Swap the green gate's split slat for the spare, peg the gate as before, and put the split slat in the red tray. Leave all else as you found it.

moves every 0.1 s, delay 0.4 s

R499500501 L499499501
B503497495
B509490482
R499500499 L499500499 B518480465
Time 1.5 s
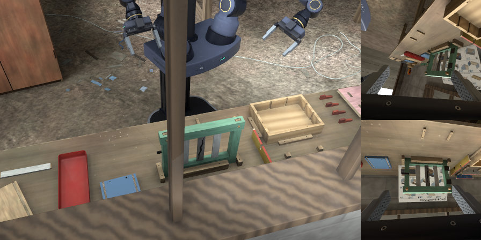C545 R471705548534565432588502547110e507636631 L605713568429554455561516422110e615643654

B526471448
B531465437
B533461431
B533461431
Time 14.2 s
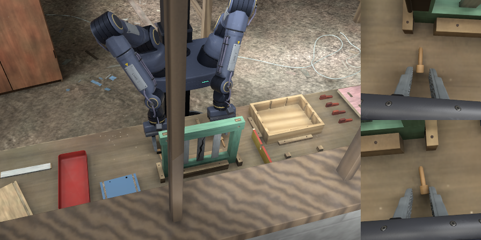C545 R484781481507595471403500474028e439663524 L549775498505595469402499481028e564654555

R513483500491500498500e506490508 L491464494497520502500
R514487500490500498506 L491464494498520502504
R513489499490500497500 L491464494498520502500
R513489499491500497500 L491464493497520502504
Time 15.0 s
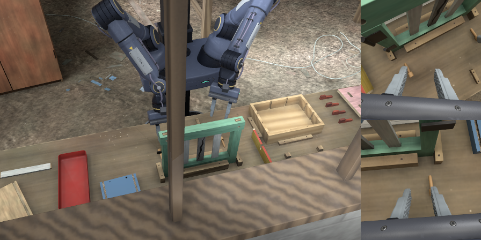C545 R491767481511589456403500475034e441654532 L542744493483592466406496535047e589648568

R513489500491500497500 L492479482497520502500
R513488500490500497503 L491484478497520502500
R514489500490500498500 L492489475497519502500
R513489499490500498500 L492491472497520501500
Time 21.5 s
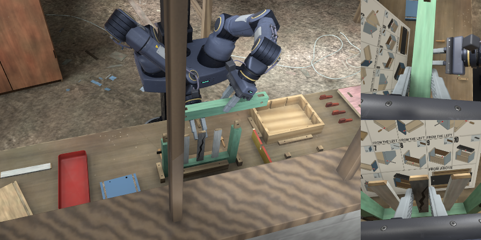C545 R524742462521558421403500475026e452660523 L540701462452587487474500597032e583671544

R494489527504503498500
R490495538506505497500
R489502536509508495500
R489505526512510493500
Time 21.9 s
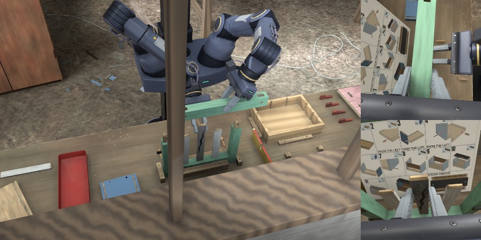C545 R524734464521558421403500475026e451655528 L540701462452587487474500597032e583671544

R491507514514512492500
R493507509515512491500
R494506507514511491500
R493506507514511492500
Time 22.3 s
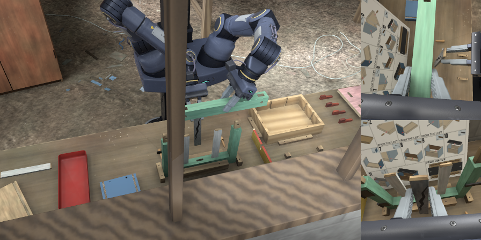C545 R520733477518564425402508483026e448649535 L540701462452587487474500597032e583671544

R493507506514512492500
R494506506514512492500
R494507507514511491500
R494506508514511491500
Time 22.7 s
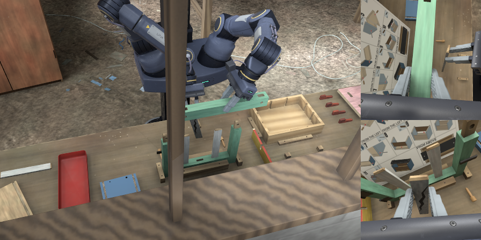C545 R517736480515576437402521503026e446648537 L540701462452587487474500597032e583671544

R494507507514511492500
R495507507514512492500
R494509508514512492500
R494510508514512492500
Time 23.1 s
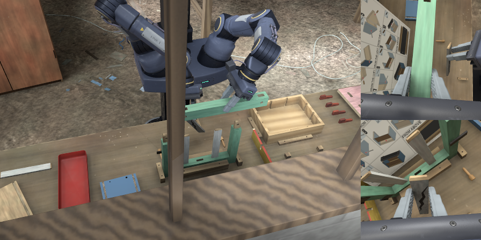C545 R514739482515586451408530524026e443649538 L540701462452587487474500597032e583671544

R494511508514511492500
R494511507514511492500
R494512508514511491500
R494514509514511491500
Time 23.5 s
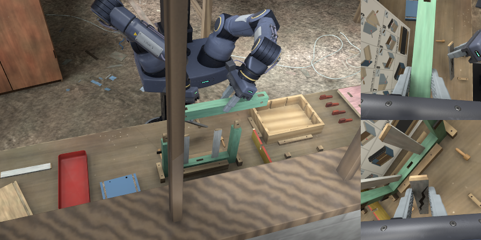C545 R512742485518592466417533545026e440651537 L540701462452587487474500597032e583671544

R494516508513511492500
R493517508513511492500e485518490
R493520508514512492500
R492522509514512491500
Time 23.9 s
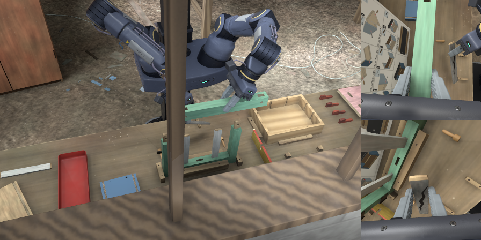C545 R509747488526595482430531564026e435654535 L540701462452587487474500597032e583671544

R492524509514511492500
R492526509514511492500
R492526509513511492500
R492527509513511492500
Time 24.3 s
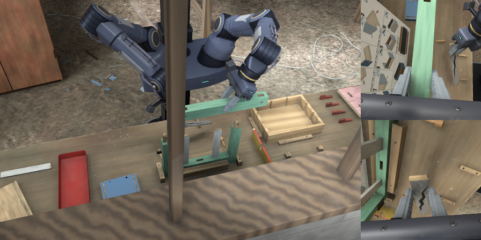C545 R506755491534594495445524580026e429661531 L540701462452587487474500597032e583671544

R493530508513511492500e481535490
R495533506512510493500e483538489
R498531504509507495500e489534489
R500527503506505497500 Le501505497
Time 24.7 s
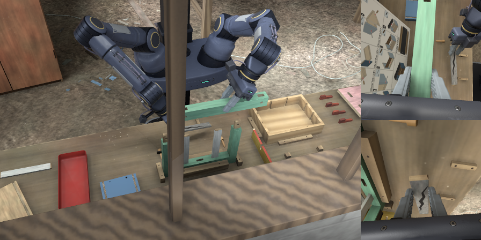C545 R503766494545589507461513591026e423670528 L540701462452587487474500597032e583671544

R501520501
R500514501500501499515
R501506501
R500502502500500500500
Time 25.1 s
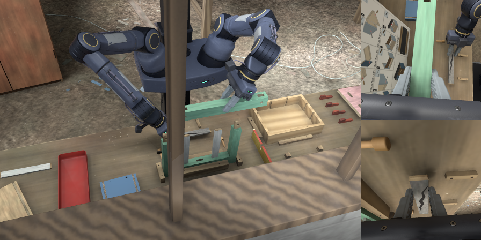C545 R501779496554583514473501596026e416684524 L540701462452587487474500597032e583671544

R501500501
hold
hold
hold
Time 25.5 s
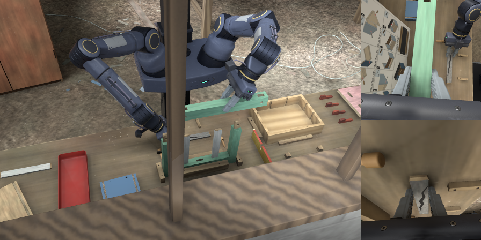C545 R501784496556582514474500597026e415689522 L540701462452587487474500597032e584672543

hold
R500487501498497500500
R500475501496494499500
R496464500494490499500
R491462499492486499500e491484516
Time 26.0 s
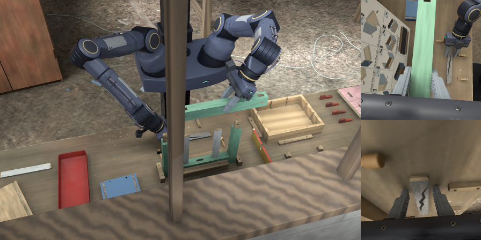C545 R501784496555582515474500597041e416689522 L540701462452587487474500597032e584672543

R481469496490484500500e488489517
R473480495489483500503e486497515
R468489493490483500500e485501514
R468492493490483500500e487503512
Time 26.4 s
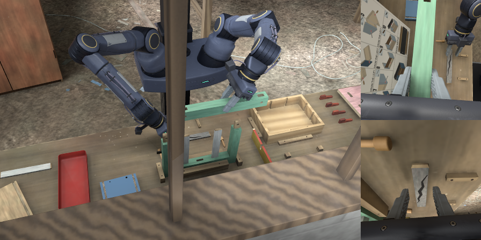C545 R501776496555582515467505594041e415684525 L540701462452587487474500597032e584672543

R468492492490482501500e489502511
R468492493489483502500e490501511
R467494492489483503500
R466495493490483504500
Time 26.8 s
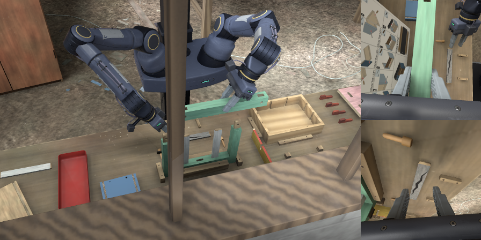C545 R491767493552584515446518583044e409681532 L540701462452587487474500597032e584672543

R466496492490483505500
R465497492490483505503
R464498492490483506500e494502507
R464497492491483507500
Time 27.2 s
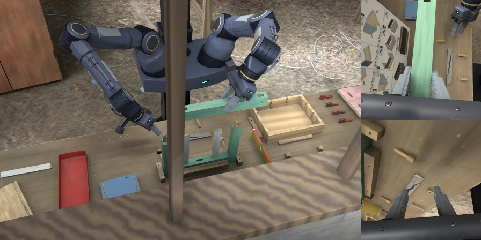C545 R477764490546587515428528564044e404681537 L540701462452587487474500597032e584672543

R464498492491484507500
R464498491492484507500
R463498491492483508500
R462498491492483509500e498500504
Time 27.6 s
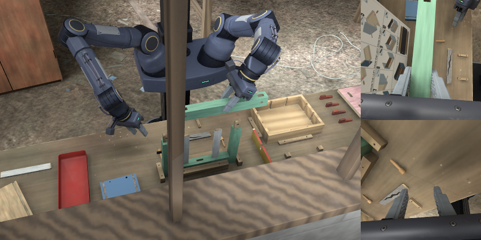C545 R463763486537592512413530540046e402680541 L540701462452587487474500597032e584672543

R462499491493484510500e497501504
R462499491494484510500e498501502
R461499491495483511500e499500501
R461499491495483511500
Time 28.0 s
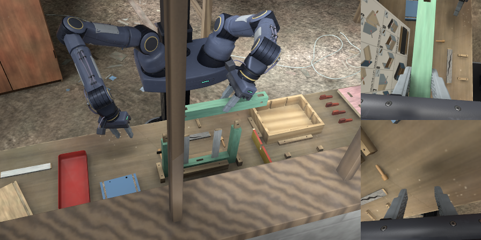C545 R448762482525596508404524515047e401679544 L540701462452587487474500597032e584672543

R462498491496484511500
R461498491496484511503
R461499491497483512500e499503499
R460499491499483512500
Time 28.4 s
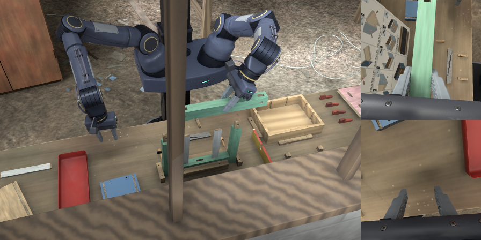C545 R432762477510599504401511490047e399679545 L540701462452587487474500597032e584672543

R462499491500483511500
R462498491500483511500
R462499492502483510500
R464498493504483509500e499510493
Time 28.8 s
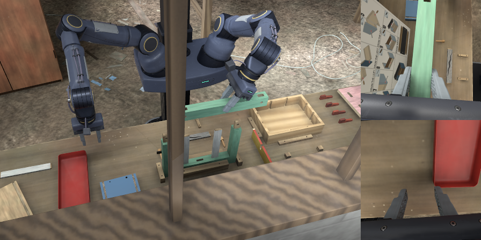C545 R415762473495600499406495467047e399679546 L540701462452587487474500597032e584672543

R465499493505483508500e499512492
R466498493505483508500e500510492
R465498492506482509500e501510491
R465498492506482508500
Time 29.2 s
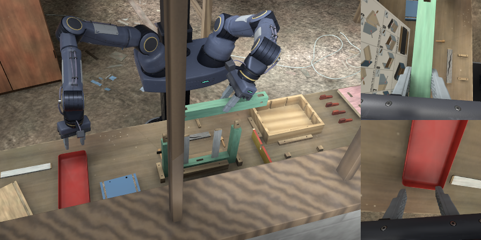C545 R399762469481598497419482445050e399680545 L540701462452587487474500597032e584672543

R465499493506482508500
R465498493505482508500
R465498492505482508500
R465498492505482508500
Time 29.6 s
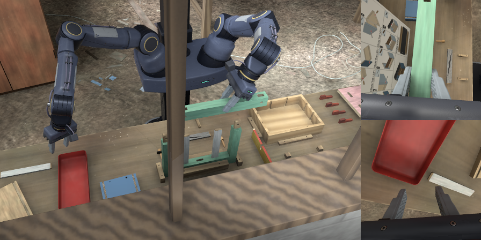C545 R385762465470595499437479425050e399685542 L540701462452587487474500597032e584672543

R465498492505483509500e499514494
R466498492505483508500
R465498492505482508500
R465498492505482508500
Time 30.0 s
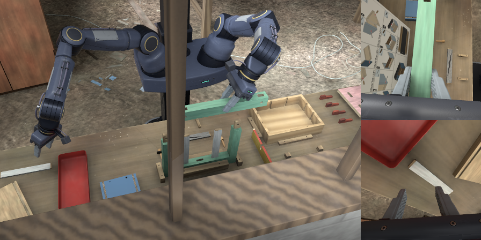C545 R370762462461592498460481410050e399688539 L540701462452587487474500597032e584672543

R466499492505482508500
R469502492506482508500
R478510494506484507500
R487519496506485505500
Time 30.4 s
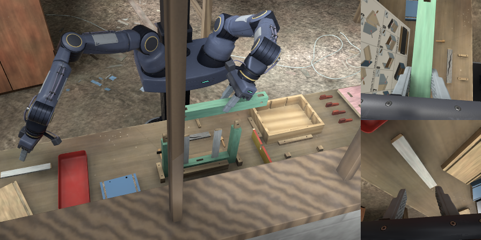C545 R356762458452587494486485402050e399693537 L540701462452587487474500597032e584672543

R495522499505489503500
R499518501504492502500
R501510501
hold
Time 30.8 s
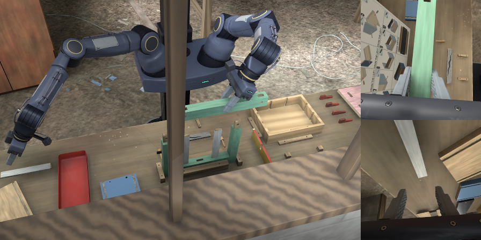C545 R343764454445583488512494401050e399699535 L540701462452587487474500597032e584672543

hold
hold
hold
hold
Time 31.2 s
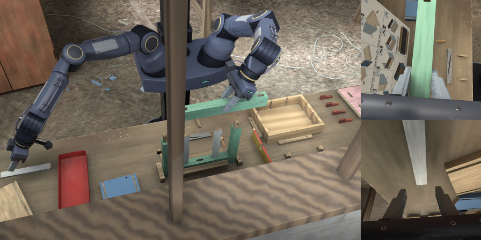C545 R342772454444582486524500403050e399703534 L540701462452587487474500597032e584672543

R502498502
hold
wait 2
R501508501500499500496e499509499
R501517501500499500493e499515497
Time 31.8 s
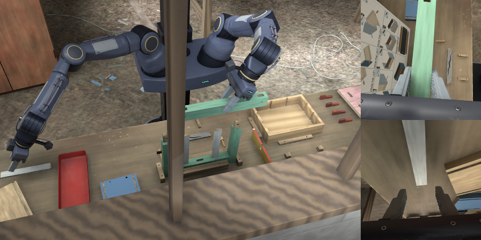C545 R342771454444582486524500403050e399703534 L540701462452587487474500597032e584672543

R501523501e500518497
R501522500
R502519501
R501514501
R501507501
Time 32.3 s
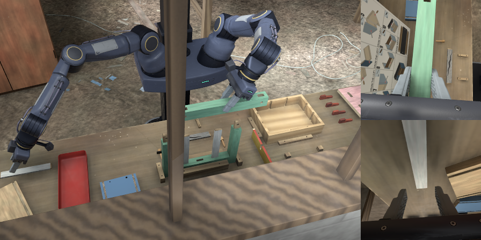C545 R342775454445582486524500403043e398705534 L540701462452587487474500597032e584672543

hold
hold
R501498501500500501460
R501498502500500501460
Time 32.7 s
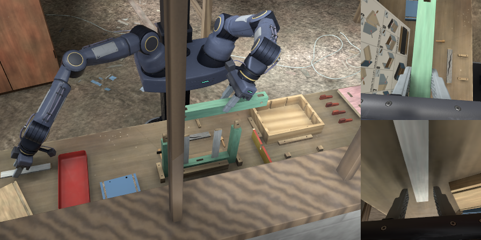C545 R342783454445582486524500403043e399710533 L540701462452587487474500597032e584672543

R501499501500500500460
hold
R501499501500500500465
hold
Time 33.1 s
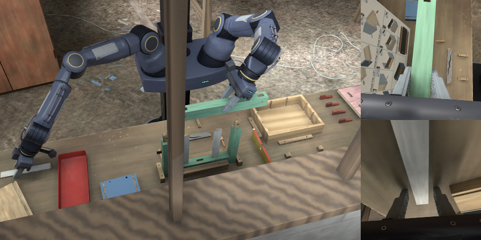C545 R342784454444582486524500403043e399711533 L540701462452587487474500597032e584672543

hold
hold
hold
hold
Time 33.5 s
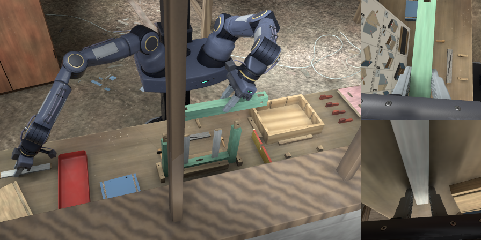C545 R342784454444582486524500403027e399711532 L540701462452587487474500597032e584672543

hold
R501487501499501499500
R501474501498502497500
R501458502497504495500
R505451503496505494500
R519451505495507491500e497471512
R534459509494509489500e495469518
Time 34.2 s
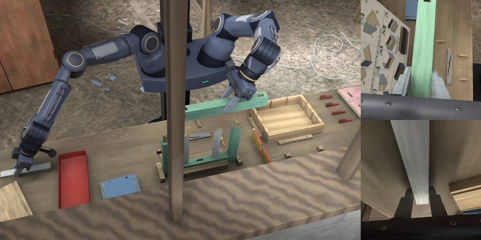C545 R342781453445582486524499403027e399710533 L540701462452587487474500597032e584672543

R547473512493510488500e495469521
R555480514493511487500e496470523
R559485515492511487500e497473522
R560485514492510486500e499475521
